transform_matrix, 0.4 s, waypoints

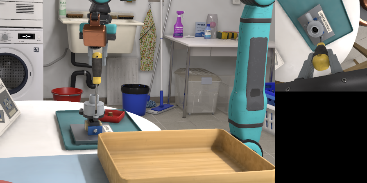R 598 6 980, 0 0 -100, -95 31 0, 31. Camera 874 1430 1217, -27 -94 -22, -96 27 5
matrix: -0.308 -0.951 -0.001 0.598 -0.951 0.308 0.000 0.006 0.000 0.001 -1.000 0.980; gripper: 0.031

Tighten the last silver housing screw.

matrix: -0.976 -0.216 -0.003 0.597 -0.216 0.976 -0.004 0.008 0.003 -0.003 -1.000 0.977; gripper: 0.023
